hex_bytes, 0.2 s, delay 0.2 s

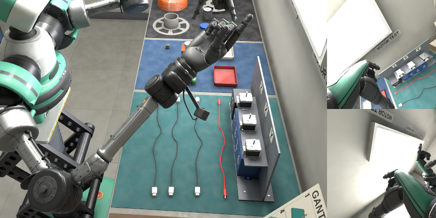R 154 378 667, 45 -88 -11, 59 21 78, 72, tips 15 -12 123, 15 106 124, 7 44 74, -10 40 66, -22 40 60. L 151 518 958, 0 100 0, -100 0 7, 72, tips 15 12 123, 15 -106 124, 7 -44 74, -10 -40 66, -21 -39 60. Base. Camera 1840, 0 68 73, 100 0 0

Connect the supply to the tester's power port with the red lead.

9C679F7319CEB128AC3FF800800800800800800800800800800800800800800800800800800800800800400800800800800800800800800800800800800800800800800800800
